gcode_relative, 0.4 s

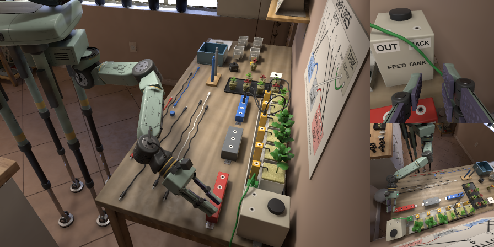R 705 -687 88, 74 -53 -42, -58 -82 1, 26. Base. Camera 610 -1104 724, 4 78 -63, 100 -6 -1

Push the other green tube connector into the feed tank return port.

G91 G1 X9.1 Y-30.6 Z-33.3 A1.6 B1.9 C-4.4 S25.7
